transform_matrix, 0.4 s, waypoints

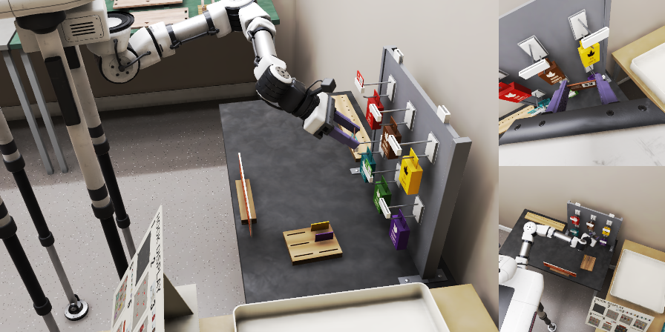R 740 -418 1079, 75 -34 -57, -43 -90 -2, 49. Base. Camera 289 -1301 1769, 17 76 -62, 97 -26 -5
matrix: 0.506 -0.431 0.747 0.740 -0.261 -0.902 -0.343 -0.418 0.822 -0.021 -0.569 1.079; gripper: 0.049
base: 0.000 0.000 0.000

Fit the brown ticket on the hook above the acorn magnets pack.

matrix: 0.609 -0.191 0.770 0.794 -0.200 -0.976 -0.084 -0.371 0.768 -0.103 -0.632 1.142; gripper: 0.043
